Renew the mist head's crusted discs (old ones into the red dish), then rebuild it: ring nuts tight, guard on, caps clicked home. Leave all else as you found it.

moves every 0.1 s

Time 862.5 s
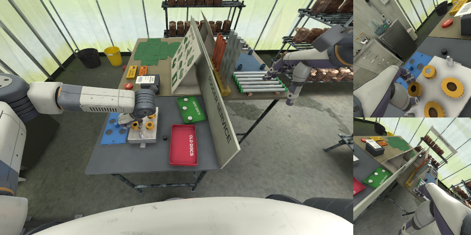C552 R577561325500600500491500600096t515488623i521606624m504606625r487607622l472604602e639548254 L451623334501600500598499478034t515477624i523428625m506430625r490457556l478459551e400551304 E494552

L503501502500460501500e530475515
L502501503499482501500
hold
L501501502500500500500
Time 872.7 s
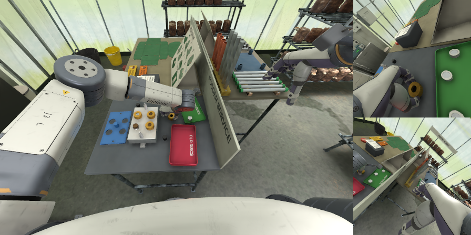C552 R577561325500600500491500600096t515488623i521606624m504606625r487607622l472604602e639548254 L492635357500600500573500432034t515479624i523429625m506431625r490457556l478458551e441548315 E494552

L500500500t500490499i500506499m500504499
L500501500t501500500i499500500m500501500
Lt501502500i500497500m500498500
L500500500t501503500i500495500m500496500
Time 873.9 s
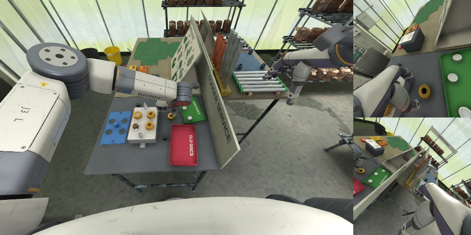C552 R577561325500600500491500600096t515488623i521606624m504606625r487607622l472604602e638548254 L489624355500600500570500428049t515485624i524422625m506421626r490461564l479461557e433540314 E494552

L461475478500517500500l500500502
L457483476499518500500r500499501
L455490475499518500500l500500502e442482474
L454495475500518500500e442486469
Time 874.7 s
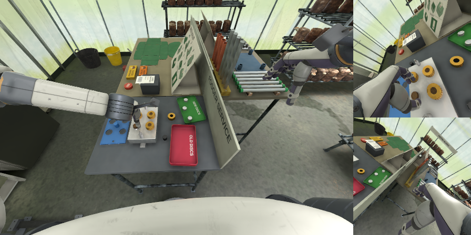C552 R577561325500600500491500600096t515488623i521606624m504606625r487607622l472604602e639548254 L454617336500600500526500404049t515485624i524422625m506421626r490459566l479461559e389530293 E494552

L490511494500506500500e484513489
L497506499
hold
hold
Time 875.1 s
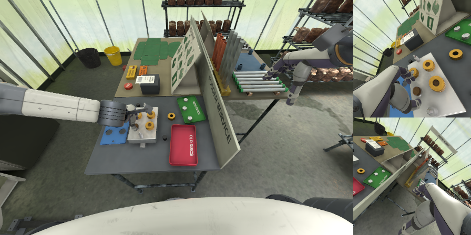C552 R577561325500600500491500600096t515488623i521606624m504606625r487607622l472604602e639548254 L451620335500600500521500402049t515485624i524422625m506421626r490459566l479461559e384534290 E494552

hold
L499504500t500495500i500505500m500506499
L499508501
L499511501i500505500
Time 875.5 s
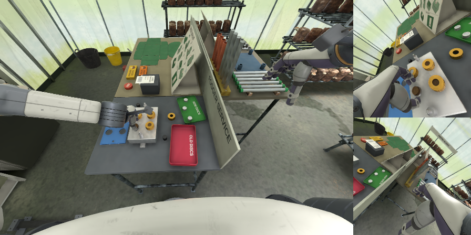C552 R577561325500600500491500600096t515488623i521606624m504606625r487607622l472604602e639548254 L451622335500600500521500402040t515481624i524426625m506426625r490459566l479461559e384535290 E494552

L500510501t500496500i500505500m500504500
L500506500i500505500m500504500
Lt500497500i500505500m500504500e497507499
L500501500t500496500i500505500m500504500
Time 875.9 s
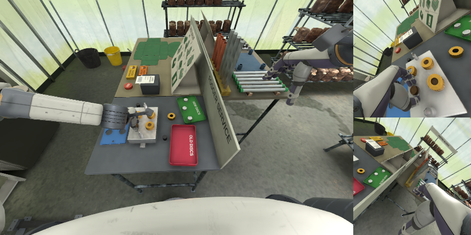C552 R577561325500600500491500600096t515488623i521606624m504606625r487607622l472604602e638548254 L451624335500600500521500402032t515478624i524432625m506431625r490459566l479461559e384537291 E494552

Lt500496500i500505500m501504500
Lt500496500i500505500m501504500
Lt500496500i500505500m500504500
L500499500t500496500i500505500m500504500
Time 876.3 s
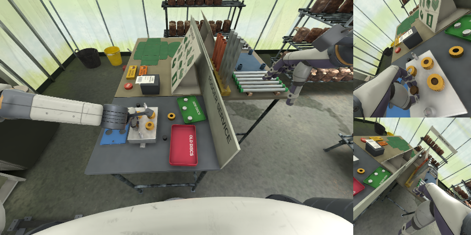C552 R577561325500600500491500600096t515488623i521606624m504606625r487607622l472604602e639548254 L451624335500600500521500402021t515473624i524438625m506436625r490459566l479461559e384538291 E494552

Lt500496500i500505500m500504500
Lt500498500m500504500
Lt500496499i499503499m500502499
Lt501487496i498506497m499505497r500500498l500500498
Lt502478493i498510496m499509496r500500497l501500497e499506499
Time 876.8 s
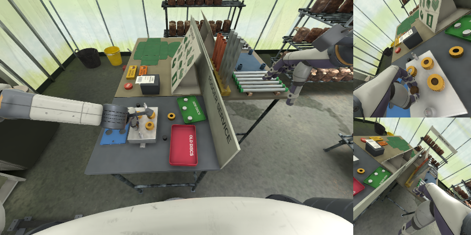C552 R577561325500600500491500600096t515488623i521606624m504606625r487607622l472604602e639548254 L451624335500600500521500402017t515471624i524440625m506437625r490459565l479461558e384538291 E494552

L500499500t502478492i498511496m499510495
L499498500t502478493i498511496m500511495r500500497l501499497
Lt502479493m500512495r500500497
L500497500i498512496l500500498
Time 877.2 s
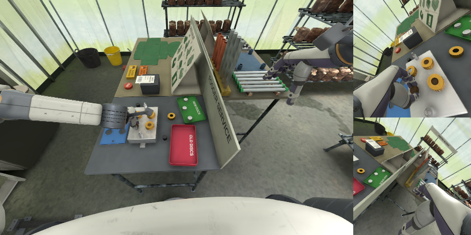C552 R577561325500600500491500600096t515488623i521606624m504606625r487607622l472604602e639548254 L451623335500600500521499402016t515470624i524440625m506437625r490460561l479460555e383539290 E494552

Lr500500497l500500498
L500496500
L500495500i497511496r500499497l500499498
L500494500
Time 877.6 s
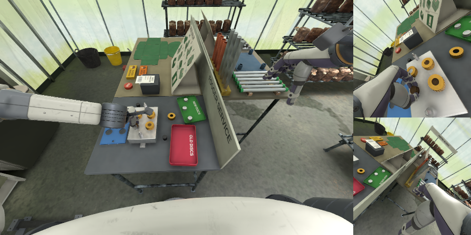C552 R577561325500600500491500600096t515488623i521606624m504606625r487607622l472604602e639548254 L451622335500600500521500402015t515470624i524441625m506438625r490459558l479460553e383539290 E494552

L500493500
L500495499r499499498l500499499
L500497500
L500499500
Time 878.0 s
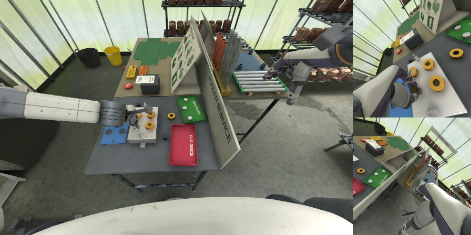C552 R577561325500600500491500600096t515488623i521606624m504606625r487607622l472604602e639548254 L451620335500600500521500402015t515470624i524441625m506438625r490458556l478458551e383538289 E494552

hold
hold
L502492499t502481494i498510496m499510496r500499500
L506483497t502482494m499509496
L519478490t502483495i498509497
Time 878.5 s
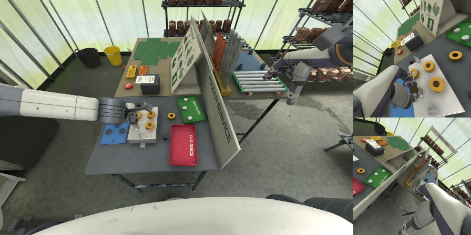C552 R577561325500600500491500600096t515488623i521606624m504606625r487607622l472604602e639548254 L452617334500600500521500402015t515470624i524441625m506438625r490458556l478458551e383536289 E494552

L534480483t502484495m500508496
L546489478500500501500i498508497m500508497e539491531
L552499475t501485495m500507497e550496537
L553507474e554505537
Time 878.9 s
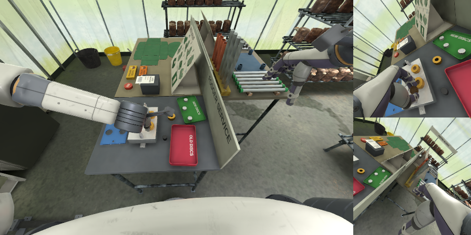C552 R577561325500600500491500600096t515488623i521606624m504606625r487607622l472604602e638548254 L471613325500600500521500402016t515470624i523441625m506438625r490457556l478458551e396533300 E494552

L552512475e556512533
L551516475t501485496e559517530
L550519475e560519525
L550522476i499508498e561523520
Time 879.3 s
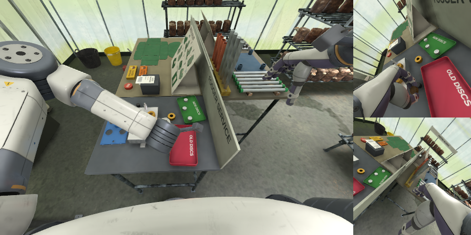C552 R577561325500600500491500600096t515488623i521606624m504606625r487607622l472604602e639548254 L489618316500600500521500402016t515470624i523441625m506438625r490457556l478458551e421539312 E494552

L547526477e559526514
L541528480e551532508
L533530483e537543503
L520524490e516542500
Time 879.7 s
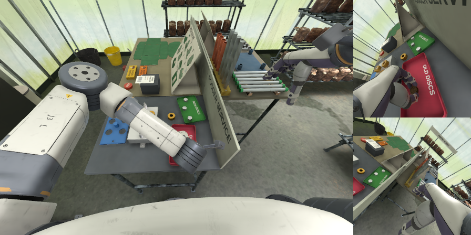C552 R577561325500600500491500600096t515488623i521606624m504606625r487607622l472604602e638548254 L507630307499600500521500402016t515470624i524441626m506438625r490457556l478458551e441552316 E494552

L508517496e505529498
Le499512499
L499503500
hold
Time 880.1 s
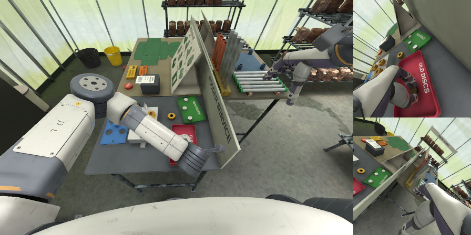C552 R577561325500600500491500600096t515488623i521606624m504606625r487607622l472604602e639548254 L508634306500600500521500402016t515470624i524441626m506438625r490457556l478458551e443560315 E494552

hold
hold
L500501500t500493498i499504499m500503499e499506499
Lt500501500i500501500m500501500e497508499
Lt500502500i500498500m500498500
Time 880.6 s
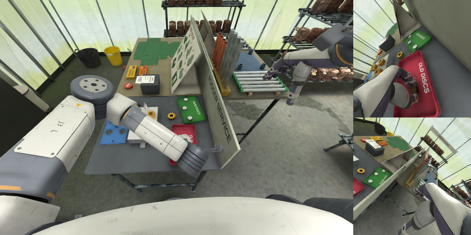C552 R577561325500600500491500600096t515488623i521606624m504606625r487607622l472604602e639548254 L508634306500600500521500402017t515471624i524441626m506438625r490457556l478458551e442562315 E494552

L500499500t500504500i500496500m500496500
L500498500t500508500i501486500m500490500r500501502l500501501
L500496501i500487499r500501504l500502504
L501491504500502500500t500503500i500492499r500501503l500501503
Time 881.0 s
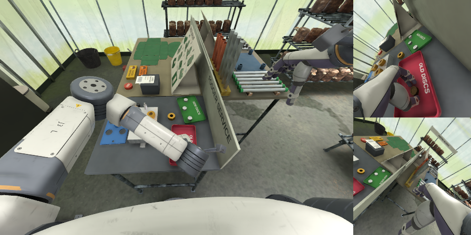C552 R577561325500600500491500600096t515488623i521606624m504606625r487607622l472604602e638548254 L508633306500600500521500402034t515479624i525429626m506430625r490458558l478460553e442562315 E494552

L502485509500504500500r500501506l501502503
L505482524500511500500i499501500r500501505l501501504e482486501
L508483540500519500500r500501505
L510487552500527500500r500500502l500499503
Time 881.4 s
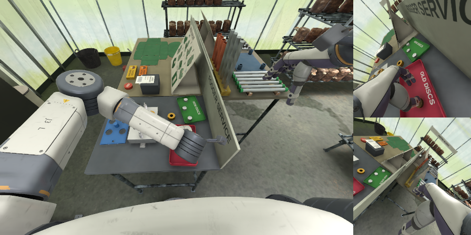C552 R577561325500600500491500600096t515488623i521606624m504606625r487607622l472604602e638548254 L510627315500600500507500400036t515479624i524428625m506428625r490460564l479461558e436556315 E494552

L512491555500531500500r500500502l500500502
L512496556500534499500r500500501e474485496
L512499556500534499500e483488497
L511504555500533499500e492494498
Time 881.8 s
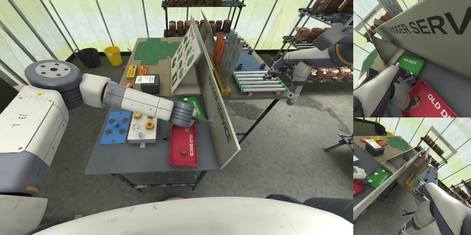C552 R577561325500600500491500600096t515488623i521606624m504606625r487607622l472604602e639548254 L515625337499600499463499407036t515479624i523428625m506428625r490460566l479461560e427550314 E494552

L510508551500530499500e500499500
L507513537501523499500e505504501
L505513522501515499500
L502510509501508499500
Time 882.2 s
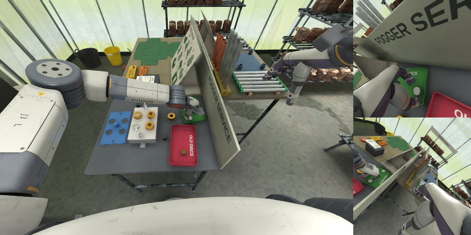C552 R577561325500600500491500600096t515488623i521606624m504606625r487607622l472604602e639548254 L518628352499600500436499424036t515479624i523428625m506428625r490460566l479461560e428550314 E494552

hold
hold
hold
L500503498t500495500i500504500m501504500
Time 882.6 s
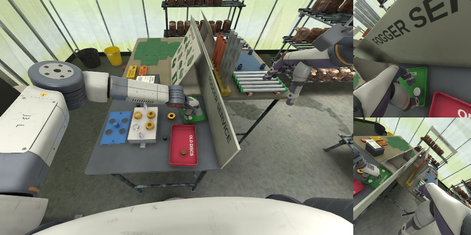C552 R577561325500600500491500600096t515488623i521606624m504606625r487607622l472604602e639548254 L519630354500600500432500427036t515479624i523428625m506428625r490460566l479461560e428551314 E494552

L499505497
L499509497m500504500
L500511499t500496500i500504500m500504500
L500509500t500496500m500504500
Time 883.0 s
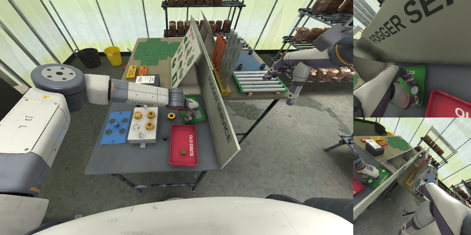C552 R577561325500600500491500600096t515488623i521606624m504606625r487607622l472604602e639548254 L519633353500600500432500427026t515473624i523433625m506433625r490460566l479461560e428553314 E494552

L500505500i500504500m500504500
Lt500496500i500504500m500504500
Lt500501500i500504500m500499500
Li500504500m500499500
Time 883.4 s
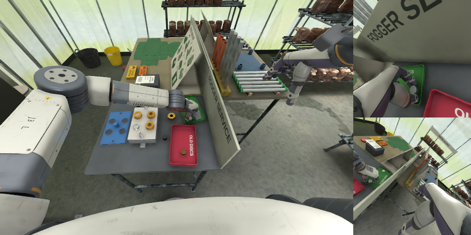C552 R577561325500600500491500600096t515488623i521606624m504606625r487607622l472604602e639548254 L519634353500600500432500426020t515471625i523438625m506435625r490460566l479461560e428554314 E494552

Li500504500
Lt500496500i500500499m500502500
L500499500t500491498i500501499m500504499r500500498l500499498
L499493500r500500497l501500497
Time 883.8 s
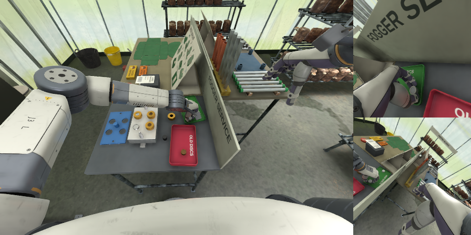C552 R577561325500600500491500600096t515488623i521606624m504606625r487607622l472604602e639548254 L518634353500600500432500426018t515470625i524439625m506436625r490460566l478461559e428554314 E494552

L495485499500498500500i499503499l501499497
L482477495499493500500t501493498i499504499m499505498r500500497l501499497e482483496
L467473490499487500500t501491498i499505499r500500497e469481492
L454474487500482500500t501490498m500506498l500500498e461483488
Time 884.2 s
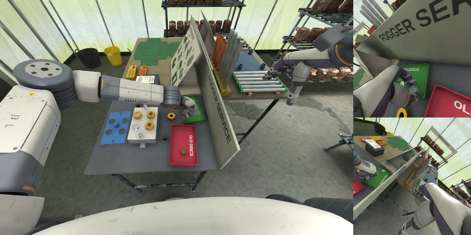C552 R577561325500600500491500600096t515488623i521606624m504606625r487607622l472604602e638548254 L511626351500600500439500420017t515469624i523439625m506436625r490460562l479460555e420548313 E494552

L448479485500478500500t501488497i499506499m500506498r500500497l500500498e460485485
L446484485500476500500t501487496i499506498m500507497l500500498
L445487485499476500500r500499497l500499498
L445490484499476501500t501485495i499508497m500509497l500499498e464494480
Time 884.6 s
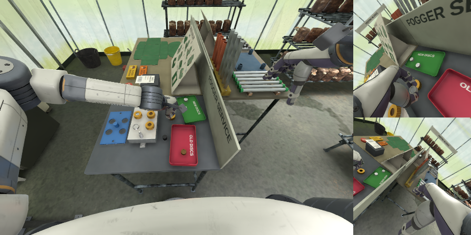C552 R577561325500600500491500600096t515488623i521606624m504606625r487607622l472604602e638548254 L490618345501600500468500405016t516469624i523440625m506436625r490460559l479460553e403544306 E494552

L444492484500476501500r500499498e464494478
L443495484500476501500e465496476
L443499484499476500500e466499474
L444504484499477501500i499507498r499499499l500499499e469504474
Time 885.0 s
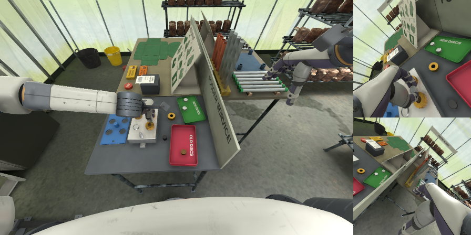C552 R577561325500600500491500600096t515488623i521606624m504606625r487607622l472604602e639548254 L470616340500600501497501400015t516469624i523440625m506436625r490459557l478459552e389542296 E494552

L449509485499480501500e472504475
L464514490500487501500
L480515494500493500500
L493510498
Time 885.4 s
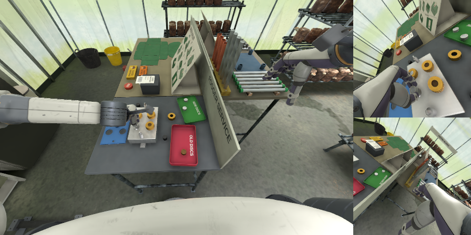C552 R577561325500600500491500600096t515488623i521606624m504606625r487607622l472604602e639548254 L452620335500600501521500402015t516469624i524440625m506436625r490458556l478458551e381545289 E494552

hold
L500501500499500501500
L500500500
hold
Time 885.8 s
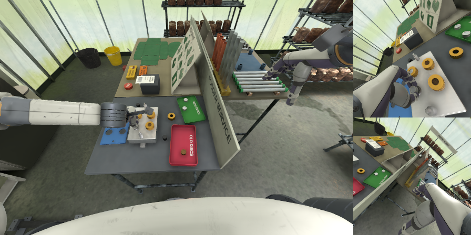C552 R577561325500600500491500600096t515488623i521606624m504606625r487607622l472604602e639548254 L451622334500600499522499402015t516469624i524440625m506436625r490458556l478458551e380546289 E494552

hold
hold
L501500500
L502501501
L502503501
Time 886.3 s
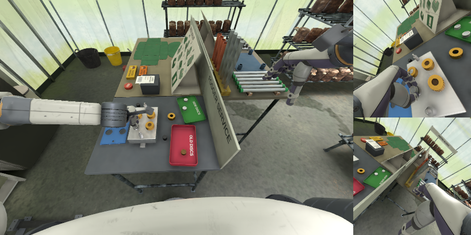C552 R577561325500600500491500600096t515488623i521606624m504606625r487607622l472604602e639548254 L452622335500600499522500402015t516469624i524440625m506436625r490458556l478458551e381546289 E494552

L501504501501502500500
L500504500501508500500
L499503499500515500500
L499503499500520500500
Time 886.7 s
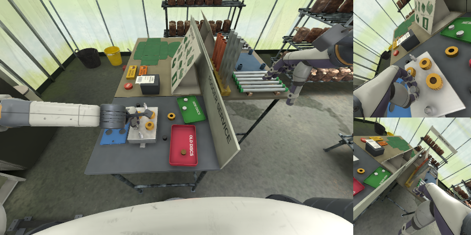C552 R577561325500600500491500600096t515488623i521606624m504606625r487607622l472604602e638548254 L452623335500600500511500401015t516469624i524441625m506436625r490458556l478458551e379546287 E494552

L500502500500521500500
L500501500500521500500e489494486
L500501501500520499500
L500501501500513499500
